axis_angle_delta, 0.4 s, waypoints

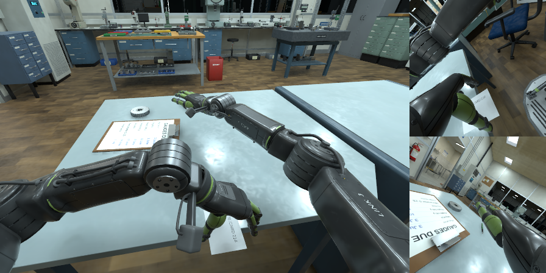R 782 -56 84, 47 28 -84, 77 34 54, 28, tips 61 101 75, 26 139 102, 4 150 105, -17 138 104, -40 118 91. L 306 -101 43, 0 0 -100, -1 100 0, 94, tips 15 8 124, 23 -101 126, 6 -101 125, -10 -40 66, -22 -39 60. Camera 110 -15 430, 82 -14 -56, -17 -99 0

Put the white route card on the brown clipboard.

right position: 0.0 0.0 0.0; gripper: 0.0; thumb: -1.8 -3.4 1.4; index: -1.0 -8.2 2.6; middle: 0.1 -10.1 -0.7; ring: 0.5 -8.1 0.4; little: 1.0 -5.6 0.9
left position: 0.0 0.0 0.0; gripper: 9.4; thumb: 0.0 0.0 0.0; middle: 0.0 0.0 0.0; little: 0.0 0.0 0.0
